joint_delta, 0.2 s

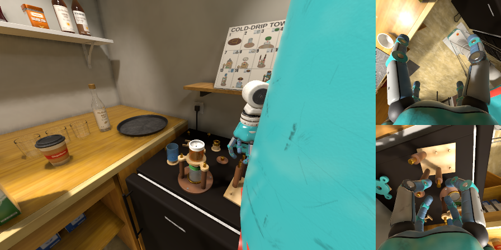R joints -46 67 12 133 58 -76 -9, 150 -478 163, 0 0 -100, 85 52 0, 40, tips 0 -26 123, 27 0 123, 0 26 123, -26 0 123. L joints 90 38 -65 86 -84 99 -23, 477 103 428, 0 0 -100, 0 -100 0, 126, tips 0 73 123, 73 0 123, 0 -73 123, -73 0 123. Torso joints 667. Base. Head -58 25. Camera 125 -78 445, 48 -77 -42, -85 -53 0

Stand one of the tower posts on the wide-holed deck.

R519493469483482508498499i500500500m500500500r500500500 L500500500499500500500500 B500500500
